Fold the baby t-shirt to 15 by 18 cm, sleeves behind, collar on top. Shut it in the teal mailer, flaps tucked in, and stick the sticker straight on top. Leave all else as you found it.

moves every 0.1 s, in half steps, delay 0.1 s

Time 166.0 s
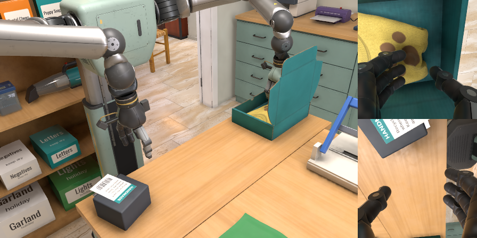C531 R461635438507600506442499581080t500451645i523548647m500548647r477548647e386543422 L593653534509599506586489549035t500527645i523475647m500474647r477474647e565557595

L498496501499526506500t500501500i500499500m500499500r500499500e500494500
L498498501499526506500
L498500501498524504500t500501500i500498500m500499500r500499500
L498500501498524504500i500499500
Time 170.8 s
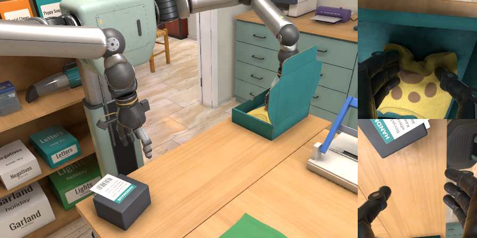C531 R461634438507600506442499581080t500451645i523548647m500548647r477548647e386543422 L594667533498600503565503424051t500535645i523466647m500466647r477466647e566561591

L498510501i500499500r500499500e501510492
L498496501e500498497
Lt500502500m500499500
L498498501
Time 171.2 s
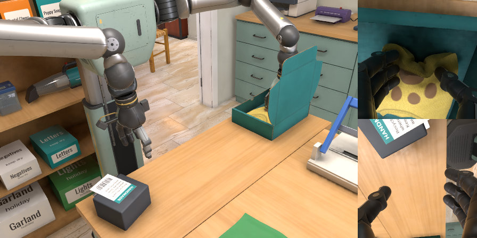C531 R461635438507600506442499581080t500451645i523548647m500548647r477548647e386543422 L594667533498600502565503424052t500535645i523466647m500466647r477466647e566562591

hold
Lt500502500
hold
Lt500504499i500498500m500497500r500497499
L497500502t500504499r500496499
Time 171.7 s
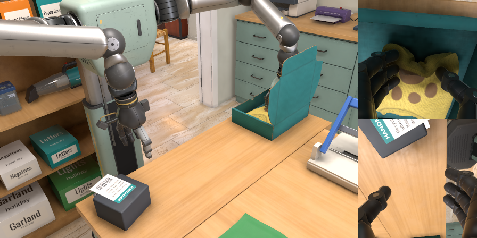C531 R461635438507600506442499581080t500451645i523548647m500548647r477548647e386543422 L594667533498600502565503424054t500537645i523466647m500465647r477466647e566562591

Lt500505500i500497500m500496500r500496500
L497500502t500505500i500497500m500495500r500497500
L497500502t500506500i500496500m500495500r500497500
L495500504t500506500i500496500m500494500r500497500
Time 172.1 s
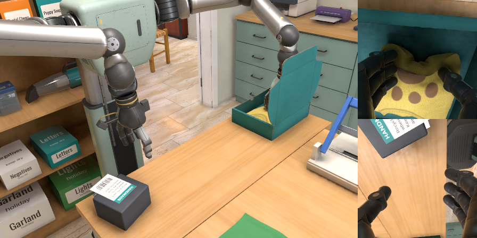C531 R461635438507600506442499581080t500451645i523548647m500548647r477548647e386543422 L593667534498600502565503424062t500541644i523463647m500461647r477462646e566562591

Lt500506500i500496500m500495500r500496500
L497500502t500506500i500496500m500495500r500495501
Li500496500m500496500r500495501
Li500496500
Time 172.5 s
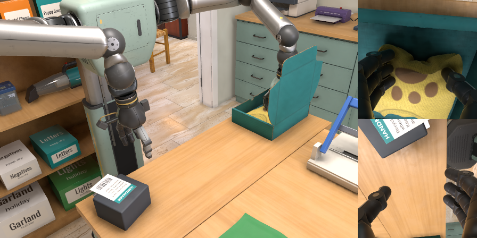C531 R461635438507600506442499581080t500451645i523548647m500548647r477548647e386543422 L593668534498600502565503424072t500546644i523459647m500456646r477458647e566562592

L497498502t500504501i500495500m500496500r500495500
hold
L497498502t500505501i500497500m500496500r500496500
L497500502t500504500r500499500
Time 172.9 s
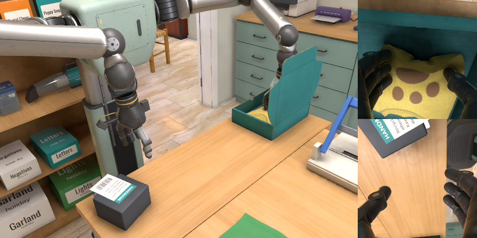C531 R461635438507600506442499581080t500451645i523548647m500548647r477548647e386543422 L593667534498600502565503424078t500549645i523455647m500453647r477453647e566562592

L497500502t500505500i500497500m500495500r500499500
Lm500497500
L496498501t500506499i500496500m500499500r500497499
L496498501
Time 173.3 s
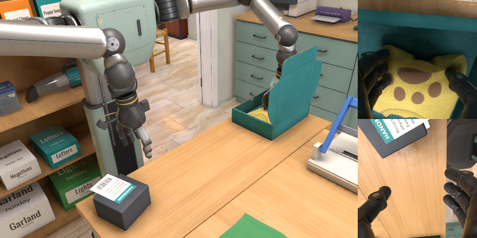C531 R461635438507600506442499581080t500451645i523548647m500548647r477548647e386543422 L593667535498600502565503424085t500552645i523452647m500449647r477452647e566562593

L497500502t500506499i500496500m500499500r500496500
L497500502t500505499
Lt500504500
hold
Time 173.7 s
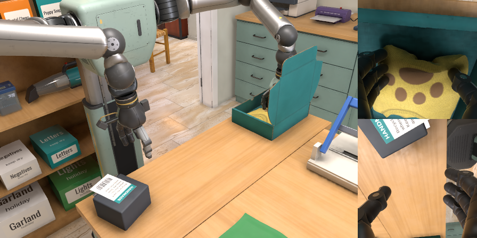C531 R461635438507600506442499581080t500451645i523548647m500548647r477548647e386543422 L592668535498600502565503424090t500556644i523449647m500449647r477448647e566562593

L497498502t500504500i500497500m500497500r500498500
Lt500503500
Lt500502500i500498500m500498500
Lt500501500
L497498500t500502500i500498500m500498500r500498500
L497494500
L498488501i500498500m500497500r500497500
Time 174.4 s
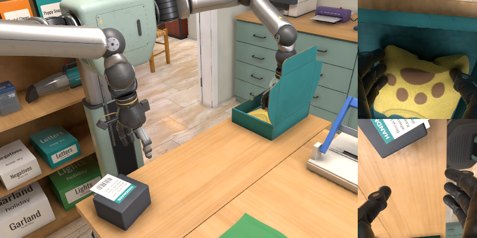C531 R461635438507600506442499581080t500451645i523548647m500548647r477548647e386543422 L592667535498600502565503424095t500559645i523445647m500446647r477446647e566562593

L498484501t500502500m500498500
L497476500t500501500i500498500
L496468501t500499501
L497462502m500499500r500499500
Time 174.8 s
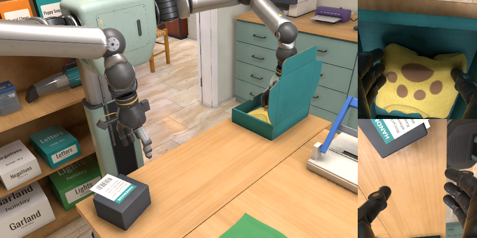C531 R461635438507600506442499581080t500451645i523548647m500548647r477548647e386543422 L592664535498600502565503424099t500560645i523444647m500444647r477444647e566561594

L498456501t500499500
L498454501i500499500m500498500r500498500
L498452501m500499500
L497456500t500501500
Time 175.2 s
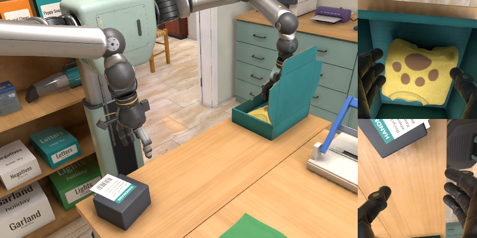C531 R461635438507600506442499581080t500451645i523548647m500548647r477548647e386543422 L592655535498600502565503424098t500559645i523443647m500443647r477443647e565558596

L497462500
L497476502
L498488501
hold
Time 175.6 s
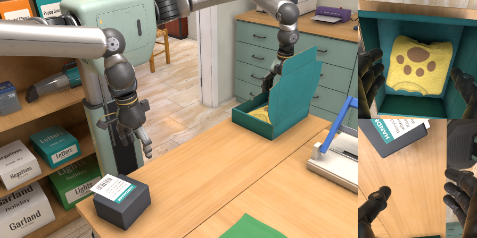C531 R461635438507600506442499581080t500451645i523548647m500548647r477548647e386543422 L592648535498600502565503424100t500560645i523442647m500442647r477442647e564556598

hold
hold
L497500500t500497500i500502500m500502500r500502500
L497504500t500496500i500501500m500501500r500501500
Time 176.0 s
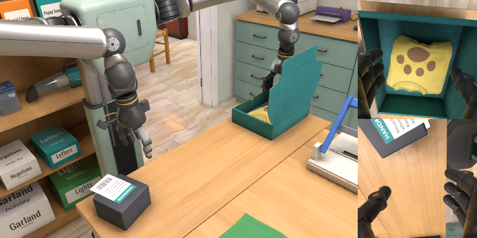C531 R461635438507600506442499581080t500451645i523548647m500548647r477548647e386543422 L592648535498600502565503424100t500560645i523443647m500442647r477442647e564556597

L498504501t500490501i500504500m500504500r500504500
L498504501t500498500i500502500m500502500r500502500
L498504501t500498500i500504500m500504500r500504500
L498504501499500498500t500499500i500504500m500504500r500504500
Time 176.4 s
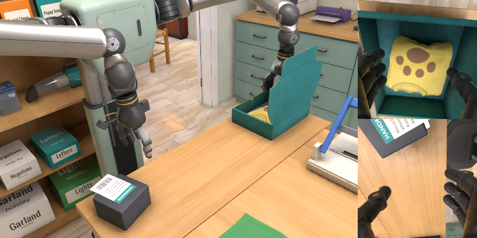C531 R461635438507600506442499581080t500451645i523548647m500548647r477548647e386543422 L592649535498600502565503424091t500554645i523445647m500445647r477445647e565556597

L498504501i500504500m500505500r500504500
L498504501t500496500i500504500m500505500r500505500
L499504498t500493500i500505500m500505500r500504500
L499506498t500491500i500505500m500505500r500505500
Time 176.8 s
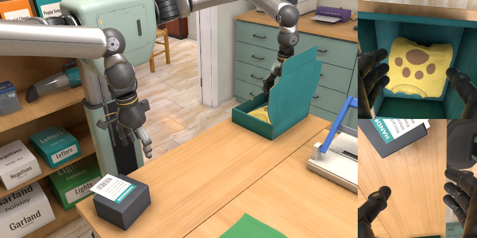C531 R461635438507600506442499581080t500451645i523548647m500548647r477548647e386543422 L593650535498600502565503424084t500552645i523450647m500451647r477450647e565557597

L498506501t500492500i500505500m500505500r500504500
L498504501499502498500t500492500i500505500m500505500r500506500
L498504501t500494500i500505500m500505500
L498504501t500494500i500505500m500505500r500506500
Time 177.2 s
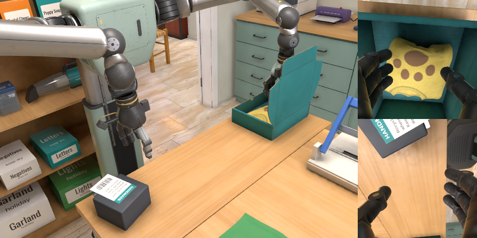C531 R461635438507600506442499581080t500451645i523548647m500548647r477548647e386543422 L593652535499600502564502423069t500544645i523456647m500456647r477455647e565557597

L498504501t500497500i500505500m500505500r500505500
L497504500t500496500i500505500m500505500r500505500
L497504500t500495500i500505500m500505500r500505500
L500504500499500498500i500505500m500505500r500505500
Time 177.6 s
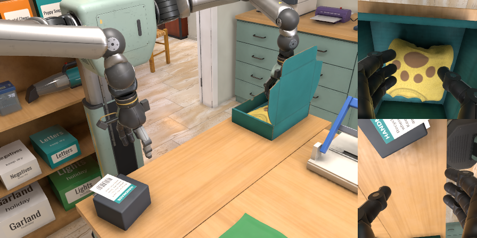C531 R461635438507600506442499581080t500451645i523548647m500548647r477548647e386543422 L593654535499600502564502423058t500538645i523462647m500463647r477462647e565558597

L500504500t500495500i500505500m500505500r500505500
L498504501t500495500i500505500m500505500r500505500
L498504501t500494500i500505500m500505500r500505500
L498504501t500494500i500505500m500505500r500505500
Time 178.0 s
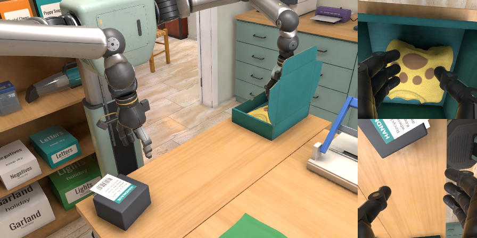C531 R461635438507600506442499581080t500451645i523548647m500548647r477548647e386543422 L594655535499600501564501423048t500534645i523467647m500468647r477467647e565558597

L498504501t500494500i500505500m500505500r500506500
L498504501499500498500t500494500i500505500m500505500r500506500
L497504500t500494500i500505500m500505500r500506500e501496494
L497504500t500494500i500505500m500505500r500506500
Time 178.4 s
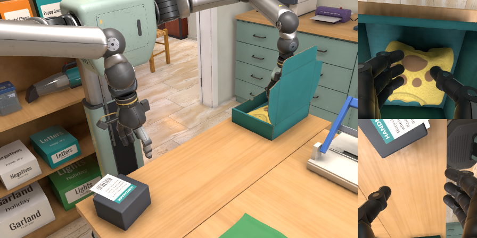C531 R461635438507600506442499581080t500451645i523548647m500548647r477548647e386543422 L594656535500600501564501423036t500527645i523473647m500474647r477473647e565559597

L499504498t500494500i500506500m500505500r500506500
L498504501i500505500m500505500r500505500
L498502501t500494498i500503499m500503499r500503499
Lt500489496i500505498m500506498r500505498
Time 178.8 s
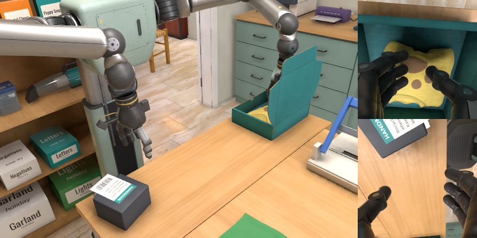C531 R461635438507600506442499581080t500451645i523548647m500548647r477548647e386543422 L594658535500600501564501423024t500521645i523479647m500479647r477480647e565559596

Lt500500499i500502500m500501500r500501500
Lt500503501
Li500499501m500499501
hold
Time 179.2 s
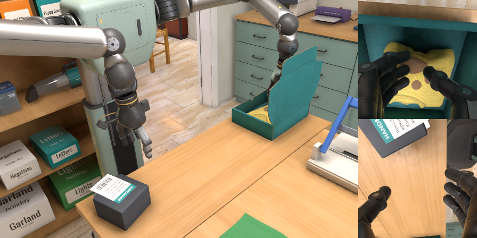C531 R461635438507600506442499581080t500451645i523548647m500548647r477548647e386543422 L594658535500600501564501423020t500519644i523481646m500481646r477481647e565559597

L497496500
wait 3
L497500500
L497504500
L498508501t500501500
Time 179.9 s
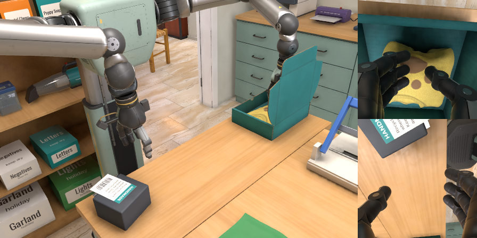C531 R461635438507600506442499581080t500451645i523548647m500548647r477548647e386543422 L594658534500600501564500423021t500520645i523481647m500481647r477481647e565559596

L498510501
L498510501
L497510502
L496508501i500499500m500499500r500499500
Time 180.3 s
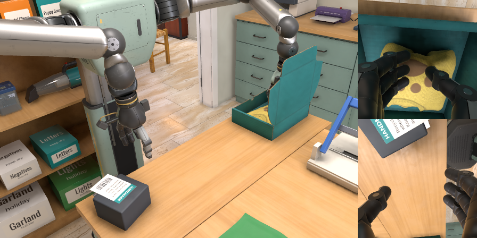C531 R461635438507600506442499581080t500451645i523548647m500548647r477548647e386543422 L594661534500600501564501423022t500521645i523481647m500481647r477481647e565560596

L497508500499498498500
L498508501
L498510501
L498510501t500501500
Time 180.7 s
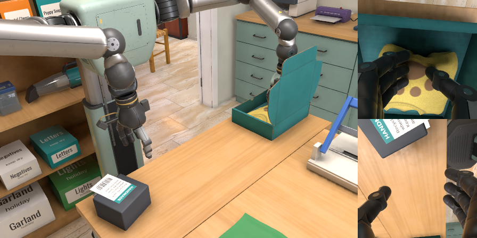C531 R461635438507600506442499581080t500451645i523548647m500548647r477548647e386543422 L594663534500600500565500424023t500521645i523480647m500480647r477480647e565561596

L498508501
L498508501
L496510501
L496510501i500499500m500499500r500499500
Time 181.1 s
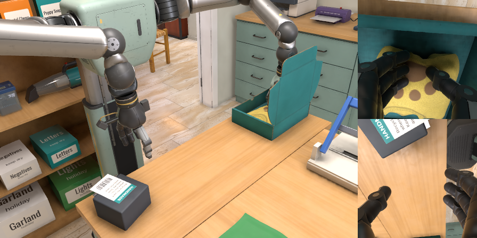C531 R461635438507600506442499581080t500451645i523548647m500548647r477548647e386543422 L594666534501600500565500424024t500522645i523480647m500480647r477480647e566562595

L498510501
L498510501
L497510502t500501500
L498496501m500498500r500498500
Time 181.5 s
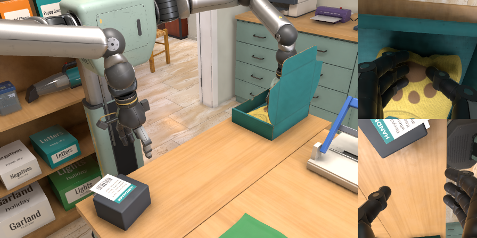C531 R461635438507600506442499581080t500451645i523548647m500548647r477548647e386543422 L594668534501600500565500424023t500521645i523480647m500481646r477480646e566563594

Lt500502500i500499500m500497501
hold
hold
hold
hold
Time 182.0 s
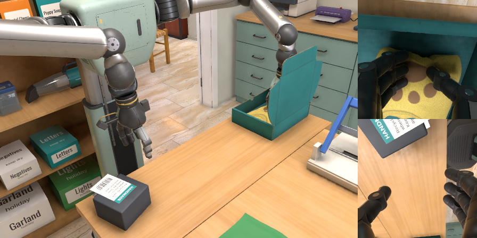C531 R461635438507600506442499581080t500451645i523548647m500548647r477548647e386543422 L594667534500600500565500424026t500522645i523479647m500479647r477479646e566562595

Lr500499501
Lt500503501i500498500m500496501r500497501
L497500502498500501500t500504501
Lt500505501i500498500m500495500r500496500
Lt500506500i500498500m500494500r500495500
Li500498500r500495500
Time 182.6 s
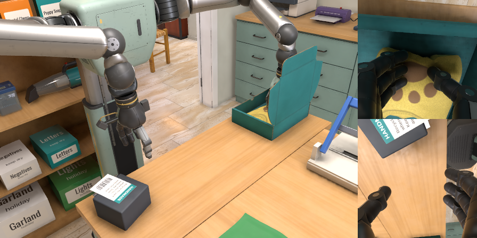C531 R461635438507600506442499581080t500451645i523548647m500548647r477548647e386543422 L594667535500600500565500424029t500524645i523478646m500478647r477478647e566563595

hold
Lt500505500i500497500m500495500r500495500
Lm500495500
Lt500506500i500496500m500494500r500494500
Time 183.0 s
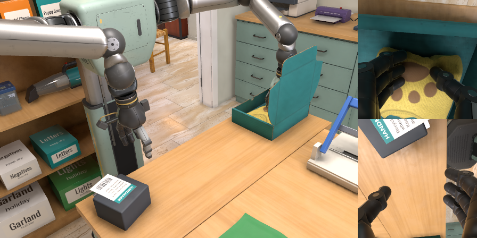C531 R461635438507600506442499581080t500451645i523548647m500548647r477548647e386543422 L594667535500600500565500424038t500529645i523476646m500473646r477473646e566563595

Li500495501m500494501r500495501
Lt500506501i500494501m500494501r500494501
L497496500t500506500i500495500m500494500
L498492501t500507500i500496499m500493500r500494500
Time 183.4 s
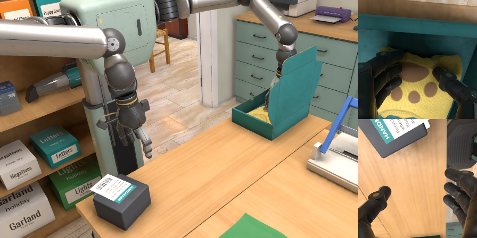C531 R461635438507600506442499581080t500451645i523548647m500548647r477548647e386543422 L594667535500600500565500424046t500533645i523471647m500469647r477469647e566563595

L498484501t500506500i500497500
L498478501t500506500i500496500m500495500r500494499
L497470500m500500501r500499500
L497464500t500502500i500496500m500501500
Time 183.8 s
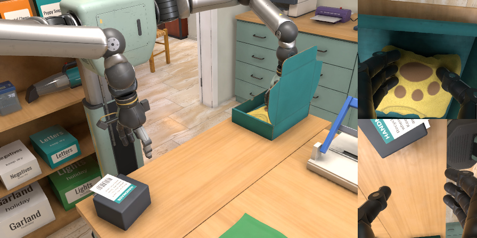C531 R461635438507600506442499581080t500451645i523548647m500548647r477548647e386543422 L594665535500600500565500424058t500538645i523467647m500463647r477463647e565562596

L497456500t500499500
L498454501t500501500i500496500m500499500r500499500
L498452501m500498500
L497454500i500497500m500497500r500498500
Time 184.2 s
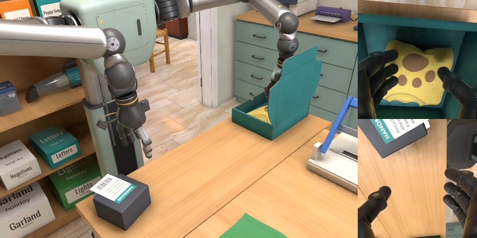C531 R461635438507600506442499581080t500451645i523548647m500548647r477548647e386543422 L594656535500600499565499424059t500540645i523463647m500463647r477463647e565559598

L497460500t500502500i500497500m500497500r500497500
L498468501
L498482501
hold
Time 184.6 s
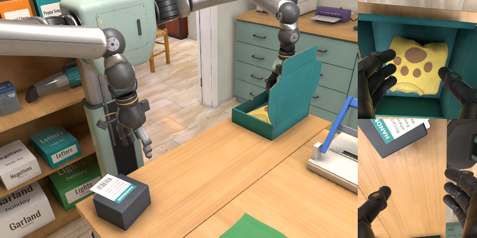C531 R461635438507600506442499581080t500451645i523548647m500548647r477548647e386543422 L594648535500600499565500424063t500541645i523460647m500460647r477460647e564556599

hold
L492498496t500502500i500499500m500499500r500499500
L485498494m500498500r500498500
L483498490t500503500i500497500m500497500r500497500
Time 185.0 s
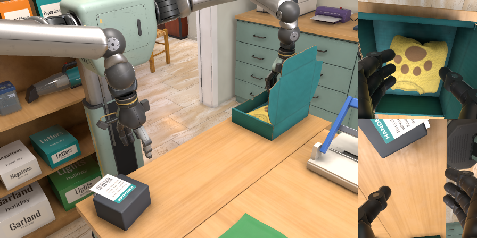C531 R461635438507600506442499581080t500451645i523548647m500548647r477548647e386543422 L593647534500600499565500424065t500542645i523459647m500460647r477460647e564556599

L480498490t500501500i500498500m500499500r500499500
L478500487t500504500i500496500m500497500r500497500
L476502485503500500500t500502500i500499500m500498500r500499500e503492480
L474504485t500505500i500496500m500495500r500495500e503494478
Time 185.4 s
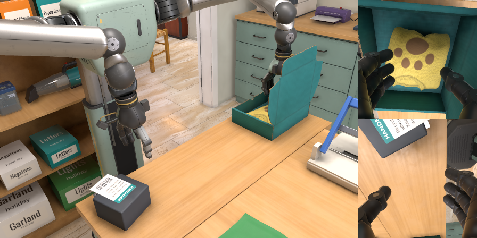C531 R461635438507600506442499581080t500451645i523548647m500548647r477548647e386543422 L589647531500600500565500424070t500545645i523457647m500457647r477457647e564556598

L474504485t500501500i500499500m500499500r500498500e502498483
L472506483t500504500i500496500m500496500r500496500e502500483
L472506483t500502500i500498500m500499500r500499500
L472508483t500505500i500495500m500495500r500496500
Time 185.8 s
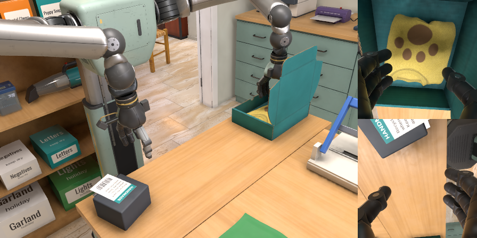C531 R461635438507600506442499581080t500451645i523548647m500548647r477548647e386543422 L584649527500600501565501424076t500547645i523454647m500454647r477454647e565555595

L472510483501500502500t500502500i500499500m500499500r500499500
L474512485t500504500i500496500m500496500r500496500
L475512486t500501500i500499500m500499500r500499500
L475512486t500504500i500496500m500496500r500495500
